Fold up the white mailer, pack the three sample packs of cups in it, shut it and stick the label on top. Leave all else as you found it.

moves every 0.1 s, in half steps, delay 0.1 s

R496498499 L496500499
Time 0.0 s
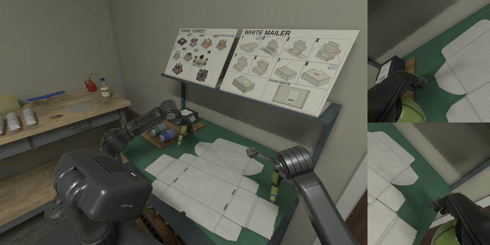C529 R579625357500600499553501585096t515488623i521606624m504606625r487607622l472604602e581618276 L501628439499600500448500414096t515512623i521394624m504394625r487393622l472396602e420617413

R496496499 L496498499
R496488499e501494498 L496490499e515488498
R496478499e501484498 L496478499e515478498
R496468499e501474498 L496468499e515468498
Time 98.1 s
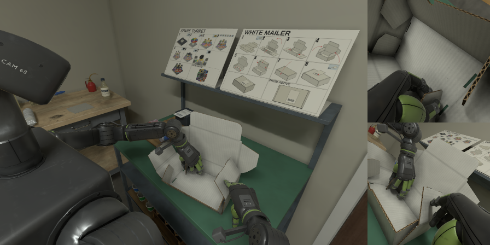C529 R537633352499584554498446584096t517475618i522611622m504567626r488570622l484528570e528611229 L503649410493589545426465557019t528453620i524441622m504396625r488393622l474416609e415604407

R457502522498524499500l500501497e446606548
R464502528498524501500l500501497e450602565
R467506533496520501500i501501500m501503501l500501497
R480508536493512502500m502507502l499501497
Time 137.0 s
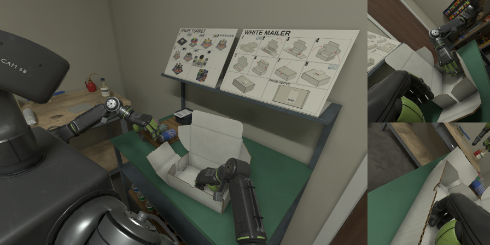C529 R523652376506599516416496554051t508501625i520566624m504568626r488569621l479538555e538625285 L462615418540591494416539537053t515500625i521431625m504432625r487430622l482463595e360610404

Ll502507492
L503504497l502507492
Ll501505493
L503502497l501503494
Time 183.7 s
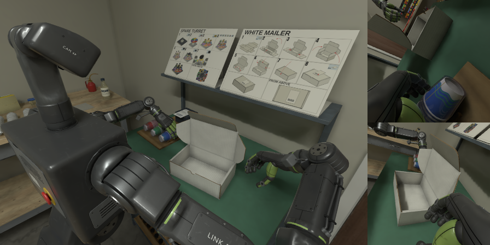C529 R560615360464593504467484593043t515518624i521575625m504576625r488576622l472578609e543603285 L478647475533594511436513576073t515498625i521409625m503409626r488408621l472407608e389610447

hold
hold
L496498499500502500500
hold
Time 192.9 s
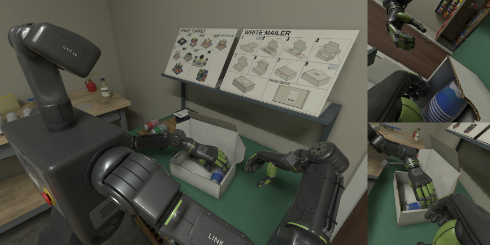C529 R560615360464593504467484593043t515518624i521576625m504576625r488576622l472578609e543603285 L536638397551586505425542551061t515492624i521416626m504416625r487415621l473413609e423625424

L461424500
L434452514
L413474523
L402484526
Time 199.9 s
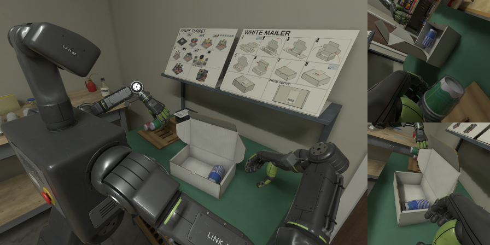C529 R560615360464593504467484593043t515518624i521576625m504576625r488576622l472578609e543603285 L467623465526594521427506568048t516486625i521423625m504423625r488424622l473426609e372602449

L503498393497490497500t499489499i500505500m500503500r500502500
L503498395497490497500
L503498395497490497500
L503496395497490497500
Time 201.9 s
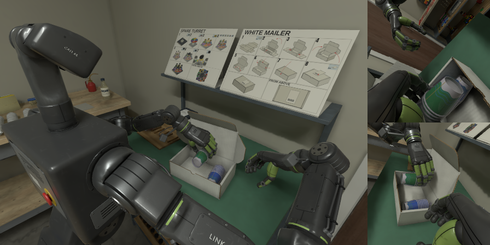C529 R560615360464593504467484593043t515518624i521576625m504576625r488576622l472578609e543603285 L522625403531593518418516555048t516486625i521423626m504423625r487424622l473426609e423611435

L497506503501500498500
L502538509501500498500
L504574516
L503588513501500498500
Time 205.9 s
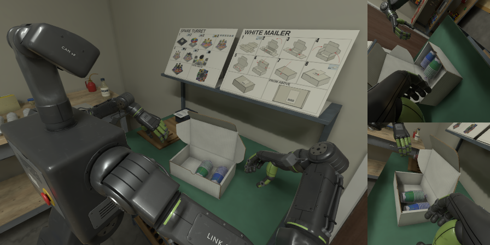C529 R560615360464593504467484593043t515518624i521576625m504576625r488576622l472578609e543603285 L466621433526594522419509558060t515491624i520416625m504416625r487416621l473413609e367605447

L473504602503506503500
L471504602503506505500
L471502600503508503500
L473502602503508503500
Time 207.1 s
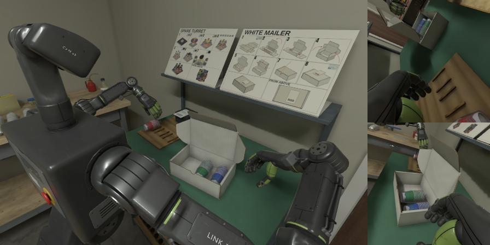C529 R560615360465593504467484593043t515518624i521576625m504576625r488576622l472578609e543603285 L449624499523595523429500570060t515491624i520416625m504416625r487416621l473413609e377594453

L482500559
L491498520
hold
L496498499
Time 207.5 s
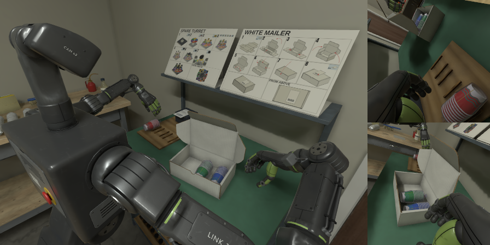C529 R560615360464593504467484593043t515518624i521576625m504576625r488576622l472578609e543603285 L447625507522595524430498572060t515491624i520416625m504416625r487416621l473413609e383591454

hold
L500500500t500503500i501496500m500496500r500496500l500497500
L500520500500502500500t500507500i501493500m500493500r500493500l500496499
L501544498
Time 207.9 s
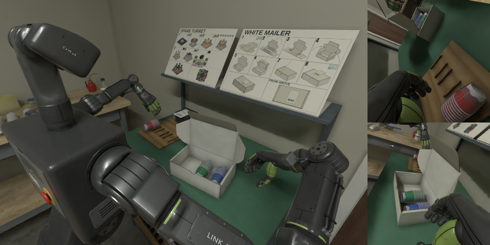C529 R560615360464593504467484593043t515518624i521576625m504576625r488576622l472578609e543603285 L448626507522594524431498572067t515494624i521412625m504412625r487412621l473409609e384591454

L499560498499502502500i500497500l500497499
L499560498499504502500
L501552498
L501542498
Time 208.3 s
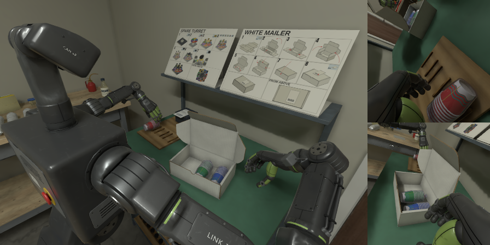C529 R560615360464593504467484593043t515518624i521576625m504576625r488576622l472578609e543603285 L448639507522595523432498574074t515498624i521409625m504409625r487409621l473407608e386596453

L499538498
L499536498
L499524498
hold
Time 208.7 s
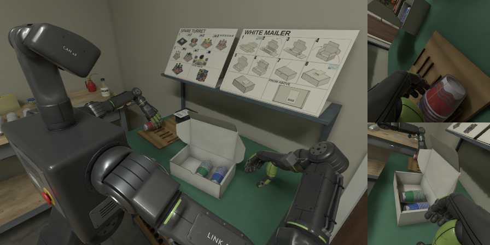C529 R560615360464593504467484593043t515518624i521576625m504576625r488576622l472578609e543603285 L448647507522595523432498574074t515498624i521409625m504409625r487409621l472407608e388599452

hold
hold
Lt500495500i500505500m500505500r500505500l500505501
L496498499
Lt500495500i500505500m500505500r500505500l500506501
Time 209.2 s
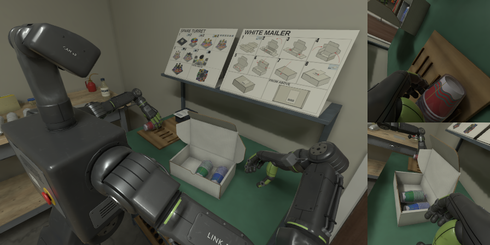C529 R560615360464593504467484593043t515518624i521576625m504576625r488576622l472578609e543603285 L448647507522595523432498574067t515494624i521413625m504413625r487412621l473411609e388599452

Lt500496500i500505500m500505500r500505500l500507500
Lt500496500i500505500m500505500r500505500
Lt500496500i500505500m500505500r500505500l500505500
Lt500496500i500505500m500505500r500505500l500506500
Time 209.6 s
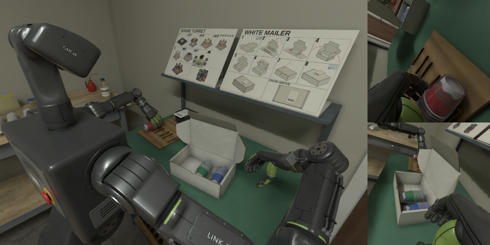C529 R560615360464593504467484593043t515518624i521576625m504576625r488576622l472578609e543603285 L448647507522595523432498574056t515490624i521418625m504418625r487418621l473418609e387599452

Lt500496500i500505500m500505500r500505500l500506500
Lt500501500i500501500m500505500r500505500l500506500
Lt500496500i500501500m500500499l500501500
Lt500490499i500503499r501500500
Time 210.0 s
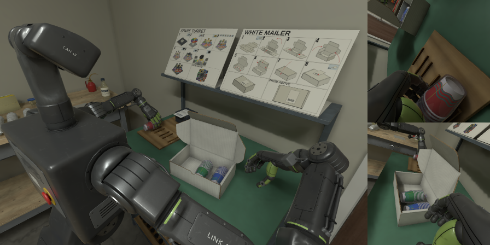C529 R560615360464593504467484593043t515518624i521576625m504576625r488576622l472578609e543603285 L448647507522595523432498574054t516490625i521421626m504422625r487423622l473425609e387599452

Lt500485499i500505500m500500499r501500500
L497490497t500488499m500502500r500501500
L496468499501500498500t500488499i500508499m500505500l500501500
L494450498m500506500l500502500e486476507
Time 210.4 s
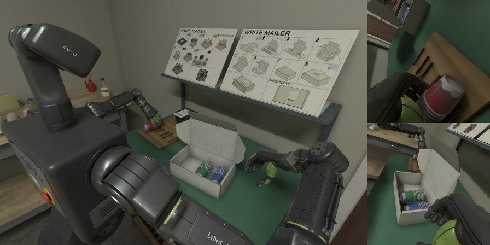C529 R560615360464593504467484593043t515518624i521576625m504576625r488576622l472578609e543603285 L448644507522595523432498574050t516486624i521421626m504421625r487422622l473424609e387598452

L494444498t499489499i500508499e488474505
L500438492r500502500
L511422474501500498500
L521420452
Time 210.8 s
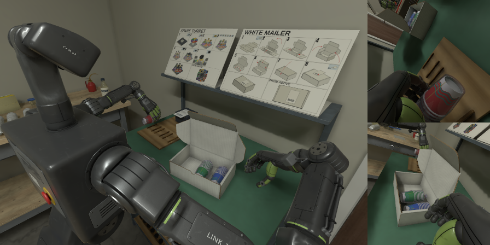C529 R560615360464593504467484593043t515518624i521576625m504576625r488576622l472578609e543603285 L449630504523594524432498573048t515486624i521423625m504423625r487423622l473426609e383594453

L522444425500496500500
L523472407500492500500
L521488398500492500500
L522496394500492500500e458518487
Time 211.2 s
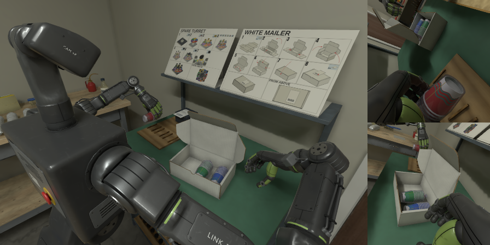C529 R560615360464593504467484593043t515518624i521576625m504576625r488576622l472578609e543603285 L454622486521594526429497570047t515486624i521423625m504423625r487423622l473426609e373597451

L522498392498492499500
L522498392498492499500
L522498394500492500500t501489498i499506499r500502499
L522498392500492500500
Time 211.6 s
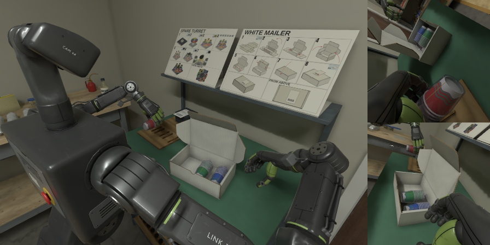C529 R560615360464593504467484593043t515518624i521576625m504576625r488576622l472578609e543603285 L459622463519594527424496565047t515486624i521423625m504423625r487423622l473426609e367600449

L520496394498492499500
L520496394498492499500
L522496392500492500500
L522498392500492500500
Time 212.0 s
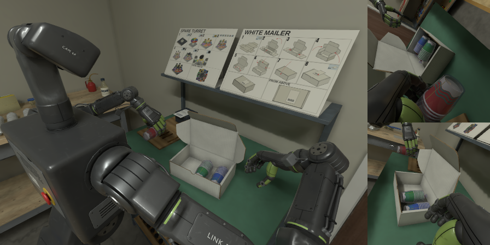C529 R560615360464593504467484593043t515518624i521576625m504576625r488576622l472578609e543603285 L464622440517594529421496561047t516485624i521423625m504423625r487424621l473426609e370603449

L522498394498492499500
L530496400498492499500
L551498416
L572500432499498502500
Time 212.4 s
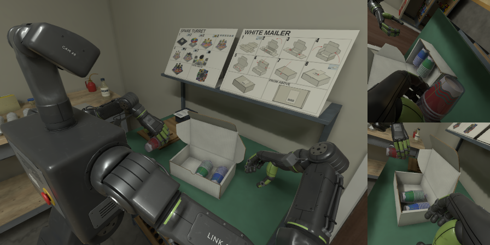C529 R560615360464593504467484593043t515518624i521576625m504576625r488576622l472578609e543603285 L473622419516594530418496556047t516485624i521423625m504423625r487424621l473426609e385606449

L586502442501498502500
L590502449501500502500
L591502462
L591504485
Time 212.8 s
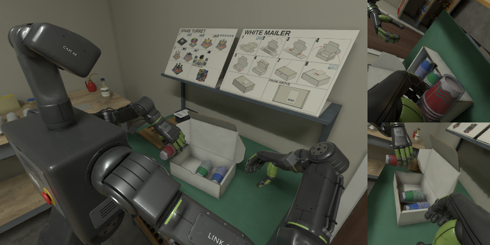C529 R560615360464593504467484593043t515518624i521576625m504576625r488576622l472578609e543603285 L492623408513594530417494556047t516485624i521423625m504423625r487424621l473426609e409606445

L590508518
L576508535
L539504525501500498500
hold
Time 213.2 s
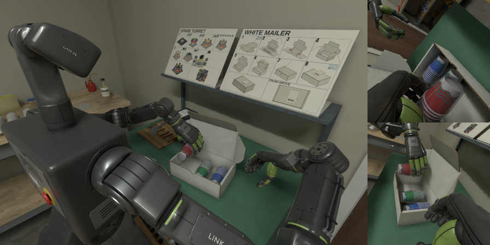C529 R560615360464593504467484593043t515518624i521576625m504576625r488576622l472578609e543603285 L508625412513594530417493556047t516485624i521423625m504423625r487424621l473426609e419604441

hold
Lt499489499m500504499
hold
hold
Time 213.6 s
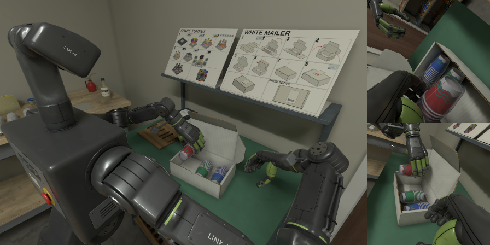C529 R560614360464593504467484593043t515518624i521576625m504576625r488576622l472578609e543603285 L508625412514594531417494556047t515486624i521424625m504424625r487424621l473426609e419604442

L498498501
L498498501
L498498501502500501500
hold
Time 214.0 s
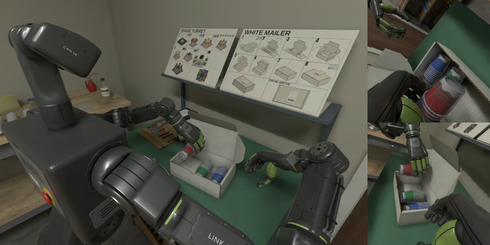C529 R560615360464593504467484593043t515518624i521576625m504576625r488576622l472578609e543603285 L508625413513594531417493556047t515486624i521424625m504424625r487424621l473426609e419604442

L496498499500500500500
L496500499
L501530504
L506570510499500502500
L504590509
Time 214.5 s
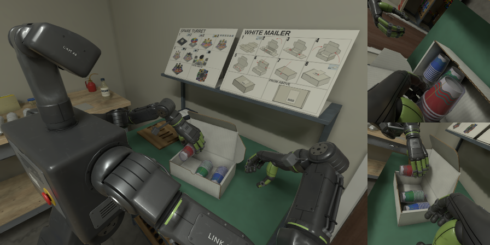C529 R560615360464593504467484593043t515518624i521576625m504576625r488576622l472578609e543603285 L509630413513594531417493556047t515486624i521424625m504424625r487424621l473426609e418607440

L502584507
L499558502
L498532499
L496516499
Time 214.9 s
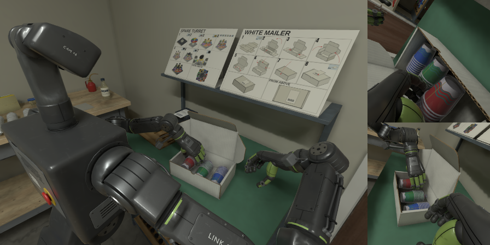C529 R560615360464593504467484593043t515518624i521576625m504576625r488576622l472578609e543603285 L510646414512594531417492556047t515486624i521424625m504424625r487424621l473426609e415614438

L496514501
hold
L498502499
hold
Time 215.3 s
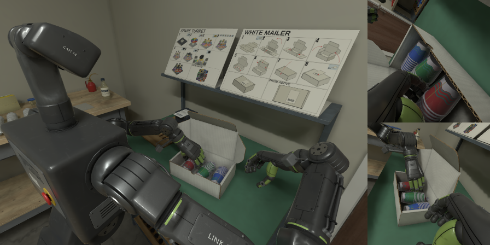C529 R560615360464593504467484593043t515518624i521576625m504576625r488576622l472578609e543603285 L509649415512594531417493556047t515486624i521424625m504424625r487424621l473426609e415615438

hold
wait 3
L496496499
hold
hold
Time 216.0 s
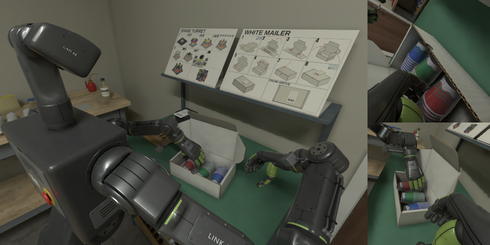C529 R560615360464593504467484593043t515518624i521576625m504576625r488576622l472578609e543603285 L509649414512594531417493556047t515486624i521424625m504424625r487424621l473426609e415615438

Lt500490499i500504500m500503499r500501500
Lt500496500i500502500m500501500r500501500
Lt500501500i500499500m500499500r500499500l500499500
Lt500503500i500497500m500497500r500497500l500497500
Lt500504500i500495500m500495500r500495500l500495500
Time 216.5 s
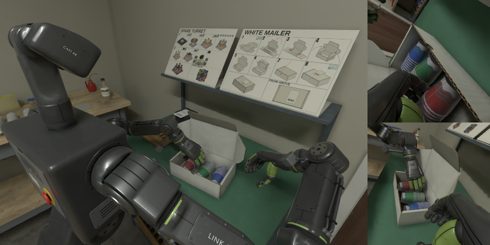C529 R560615360464593504467484593043t515518624i521576625m504576625r488576622l472578609e543603285 L509648415512594531417493556050t515487624i521422625m504423625r487423621l473425609e415615438

Lt500505500i500494500m500493500r500493500l500490500
Lt500503500l500493500
Lt500501500m500497500
L499496498l500498500
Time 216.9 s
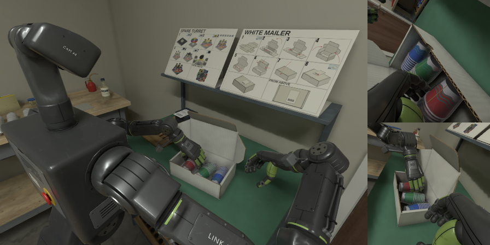C529 R560615360464593504467484593043t515518624i521576625m504576625r488576622l472578609e543603285 L509648415512594531417493556061t515492624i521416625m504416625r487416621l473416609e415615438

L498476499t500499500l500498500
L498448501499500498500l500498500
L496422499
L490406491l500499500
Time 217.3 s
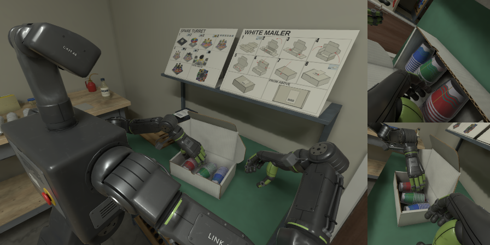C529 R560615360464593504467484593043t515518624i521576625m504576625r488576622l472578609e543603285 L509641415513594530417494556060t515491624i521416625m504415625r487416621l473414609e416611439

L468414479
L442436470
L421460479
L408474496
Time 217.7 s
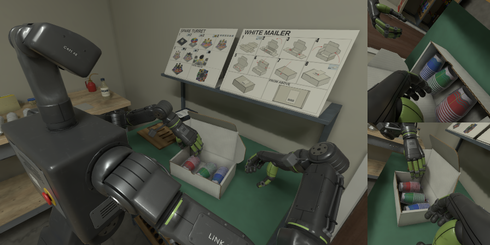C529 R560615360464593504467484593043t515518624i521576625m504576625r488576622l472578609e543603285 L501625410514594530417494556060t515491624i521416625m504415625r487416621l473413609e413606443

L402484520498500499500
L402490536
L402492542498500499500
L402494542499498498500
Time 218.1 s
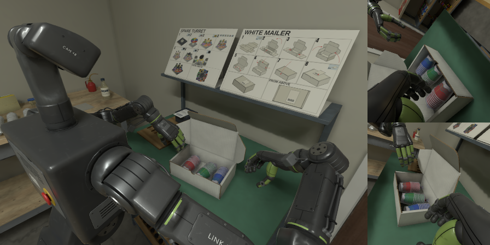C529 R560615360464593504467484593043t515518624i521576625m504576625r488576622l472578609e543603285 L481622415515594530417495556060t515491624i521416625m504415625r487416621l473413609e393606448

L429492533490492497500
L463492521479486501500
L488492513473480501500
L495492511473478501500
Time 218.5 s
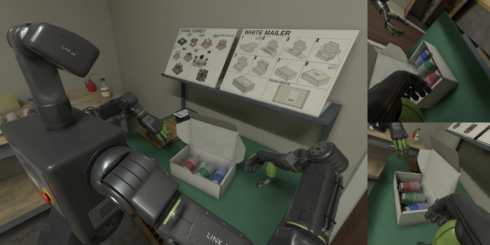C529 R560614360464593504467484593043t515518624i521576625m504576625r488576622l472578609e543603285 L468620421514597521413502550060t515491624i521416625m504415625r487416621l473413609e379607448

L495490511473476501500
L493490511471476501500
L493490511471476499500
L493492511471476499500
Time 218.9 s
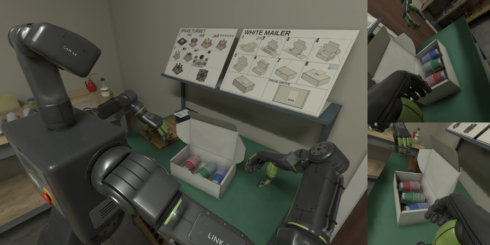C529 R560615360464593504467484593043t515518624i521576625m504576625r488576622l472578609e543603285 L468619422511599502406510532060t515491624i521416625m504415625r487416621l473413609e375608447

L494492509471478499500
L496492509473478499500
L496492509473478499500
L493492511471478501500
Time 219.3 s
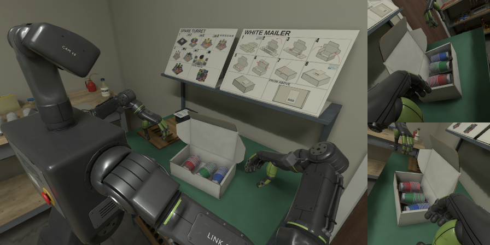C529 R560615360464593504467484593043t515518624i521576625m504576625r488576622l472578609e543603285 L467617424513598483402516513060t515491624i521416625m504415625r487416621l473413609e371610446

R504494516496506507500 L496492515471478501500
R514490535492514516500 L505490522471476501500
R521488547488520522500 L518490532471476501500
R522488549488520522500 L529488541471478501500
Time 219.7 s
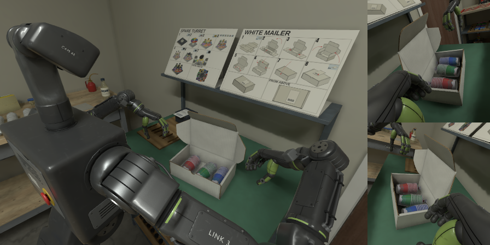C529 R562613365457590503475485596043t515518624i521576625m504576625r488576622l472578609e546602292 L468615427517592465402516492060t515491624i521416625m504415625r487416621l473413609e370611445

R521488547488520522500 L532486544470480503500
R519488546488520522500 L532484544472480503500
R519486544488520522500 L532486544472478503500
R519486546488520522500 L532486544473478501500
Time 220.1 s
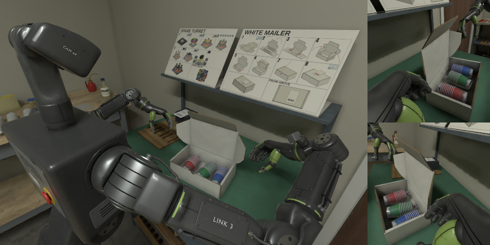C529 R567611375442582502492492599043t515518624i521576625m504576625r488576622l472578609e549602304 L476612436522583449404510473060t515491624i521416625m504415625r487416621l473413609e376611446

R517488546490518522500 L530486543471478501500
R517488544490518522500 L530488543472478503500
R511490528492514514500 L520492528481486501500e517492505
L506494510494494500500
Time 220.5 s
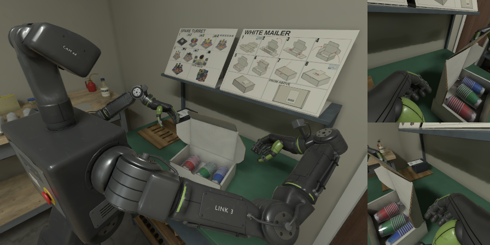C529 R571608385430571505506499600043t515518624i521576625m504576625r488576622l472578609e551600315 L484610445530571437410500457060t515491624i521416625m504415625r487416621l473413609e382610447

R496496499 L496498499500498500500
hold
L496498499
hold
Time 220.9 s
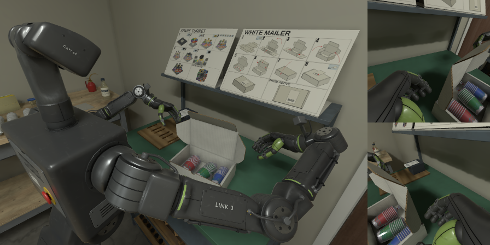C529 R572608385429570505507500600043t515518624i521576625m504576625r488576622l472578609e551600314 L484610445531570436410500456060t515491624i521416625m504415625r487416621l473413609e381610447

hold
R498498499 L498498501
R498498499
L496498499
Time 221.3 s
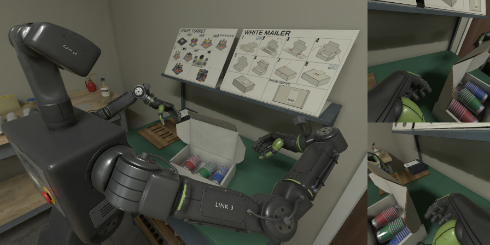C529 R572608386429571505507500600043t515518624i521576625m504576625r488576622l472578609e551600315 L484610446531570436410500456060t515491624i521416625m504415625r487416621l473413609e381610447

hold
hold
R488494513 L514496495t500494500i500505500m500505500r500505500l500506500
R480490528 L531494492
R476488535501500498500 L538492489i500505500m500505500r500505500l500505500
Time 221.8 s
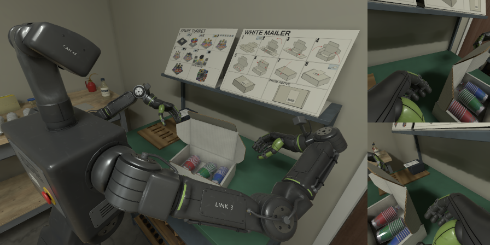C529 R571608388429571505507500600043t515518624i521576625m504576625r488576622l472578609e551600316 L486609445531570436410500456055t515488624i521418625m504418625r487418621l473417609e385610447

R475488533 L536492491502500499500t500496500i500505500m500505500r500504500l500504500
R471488532 L537492487i500502500m500501500
R465488532 L538492481t500493500i500504500m500501500
R456492532 L543492472t500499500i500501500
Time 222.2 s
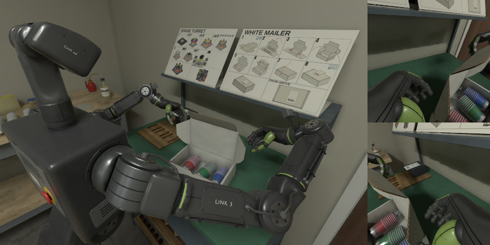C529 R566606395430571505507500600043t515518624i521576625m504576625r488576622l472578609e550601320 L495608443531571437410501456046t515483624i521423625m504422625r487423621l473422609e393609447

R448494532 L547494465t500495500i500504500m500503500
R440496532 L548496459500500500500t500502500i500499500m500502500
R440496530 L547498456
R452500516502500499500 L530498465502500499500t502502500
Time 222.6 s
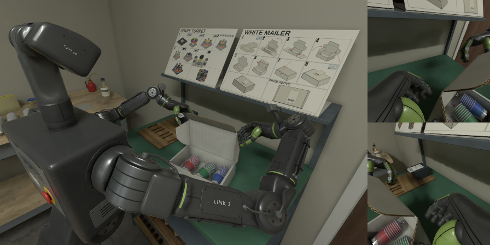C529 R555605402430571505507500600046t513516624i521576625m504576625r488576622l472578609e548605321 L506608435531571437410500457043t513482624i521425625m504424625r487423621l473422609e402608446

R467504501505500497500t502503500 L510504472505500497500
R474512483512500495500t503504500e494518459 L489512470508500492500t504498500
R473522470517500490500t504505500 L478522465514498487500t505497500
R475526462520502487500 L474526464518498486500t504497500
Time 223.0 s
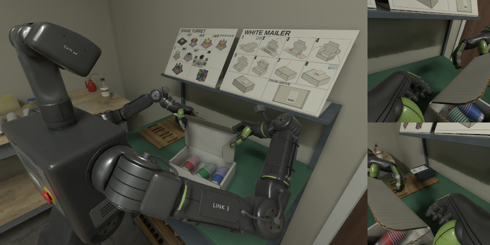C529 R548608402432573509507494600045t514516624i521576625m504576625r488576622l472578609e547609313 L508610429533573440410506457046t514485624i521424625m504424625r487423621l473422609e400612444

R477528463520502487500t503504500 L472528464520500487500t503497500
R478532467520500487500 L473532468521500485500t501496500i500502500r500506500l500506500
R480534468520500487500 L475536471521500485500t500493500i500505500m500502500
R483536469520500487500i500498500 L474538474520500487500t499493499i500506499
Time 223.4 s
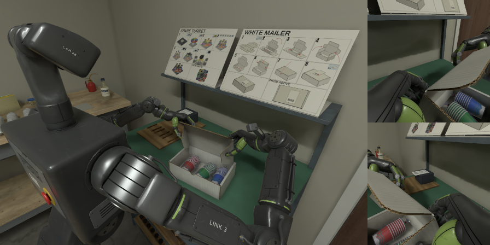C529 R544614395440577521506478597044t517518624i521578625m504576625r488576622l472578609e542615298 L503616422542577452412522459045t516483624i521423626m504424625r487426621l473425609e391619441

R487540470523500485500t500502500i500497500 L473540478523500485500i500507499r500502500
R489540470523498485500t499502500 L474544483523500485500t500497500i500505500
R493538471521496485500 L473542485523504485500t500499500i500503500
R509530473516484488500t499503500i500496500 L467534500517516490500t501500500e447488505
